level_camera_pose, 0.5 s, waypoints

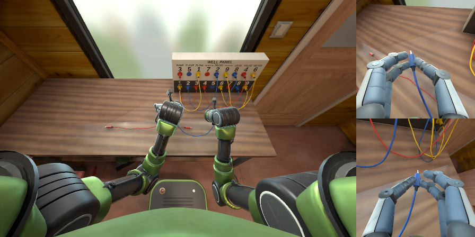R 233 550 401, 50 65 57, 86 -44 -26, 9, tips 0 -7 146, 12 24 147, -12 14 148. L -89 501 415, -55 60 58, 83 33 46, 7, tips 0 4 145, 12 -24 146, -12 -17 148. Base. Head 0 56. Camera 639, 0 83 56, 100 0 0
R558638350550565557586456474009t500500500i500500500m500500500 L478625354445560558583533546007t500500500i500500500m500500500 B500500500 E500500

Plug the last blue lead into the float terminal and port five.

R561623373513549586590458511000t500512495i500501500m500479491 L507611381485553583593536494000t500485493m500525490
